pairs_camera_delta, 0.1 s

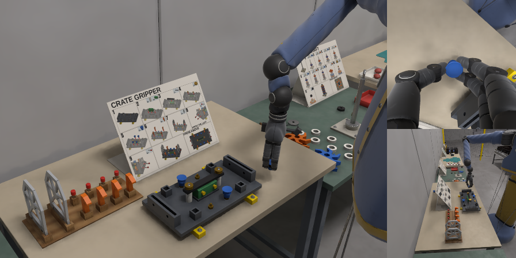R 283 120 1514, -3 87 49, -31 46 -83, 11, tips 0 -17 175, 15 19 177, -15 15 177. Base. Camera 919, 1 -86 -50

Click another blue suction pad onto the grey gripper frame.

position x=-1 y=-6 z=-3 rotation rx=+0.0 ry=-0.2 rz=-0.1 grip=-11 thumb thumb_x=+0 thumb_y=+16 thumb_z=-7 index index_x=+0 index_y=-15 index_z=-6 middle middle_x=+0 middle_y=-11 middle_z=-4 | base forward=+0 left=+0 turn_left=+0.0
